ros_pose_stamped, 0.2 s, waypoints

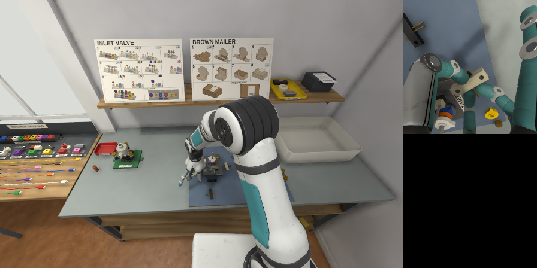R 492 228 80, 0 0 -100, 93 36 0, 18, tips 0 -16 131, 97 -32 141, 10 14 132, -10 13 132, -98 -32 141. Base. Camera 24 190 857, 71 1 -71, 2 -100 0
pose: {position: {x: 0.4919, y: 0.2278, z: 0.0795}, orientation: {x: 0.566, y: 0.824, z: 0.001, w: 0.001}}
gripper: {position: 0.0177}
thumb: {thumb_x: 0.0000, thumb_y: -0.0163, thumb_z: 0.1309}
index: {index_x: 0.0974, index_y: -0.0320, index_z: 0.1408}
middle: {middle_x: 0.0104, middle_y: 0.0136, middle_z: 0.1317}
ring: {ring_x: -0.0104, ring_y: 0.0135, ring_z: 0.1318}
little: {little_x: -0.0980, little_y: -0.0317, little_z: 0.1407}
base: {forward: 0.0000, left: 0.0000, turn_left: 0.000}

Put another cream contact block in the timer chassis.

pose: {position: {x: 0.5009, y: 0.2129, z: 0.1256}, orientation: {x: 0.608, y: 0.794, z: 0.000, w: 0.001}}
gripper: {position: 0.0028}
thumb: {thumb_x: 0.0000, thumb_y: -0.0143, thumb_z: 0.1299}
index: {index_x: 0.0922, index_y: -0.0305, index_z: 0.1435}
middle: {middle_x: 0.0086, middle_y: 0.0117, middle_z: 0.1305}
ring: {ring_x: -0.0074, ring_y: 0.0115, ring_z: 0.1298}
little: {little_x: -0.0930, little_y: -0.0307, little_z: 0.1437}
base: {forward: -0.0002, left: 0.0000, turn_left: 0.000}
